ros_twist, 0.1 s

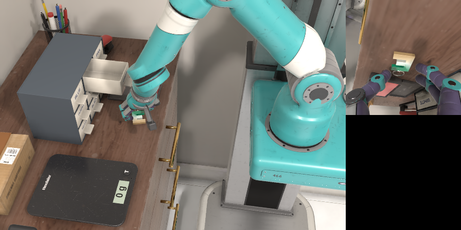R 12 -394 37, -35 -23 -91, 52 -85 1, 34, tips 0 -25 123, 10 24 123, -10 24 123. Camera 734 -193 792, -69 -10 -72, -15 99 0

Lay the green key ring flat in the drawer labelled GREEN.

twist: {linear: {x: -0.074, y: 0.030, z: -0.027}, angular: {x: -0.05, y: 0.10, z: 0.04}}
gripper: {position: 0.035}
thumb: {thumb_x: 0.000, thumb_y: 0.000, thumb_z: 0.000}
index: {index_x: 0.000, index_y: 0.000, index_z: 0.000}
middle: {middle_x: 0.000, middle_y: 0.000, middle_z: 0.000}
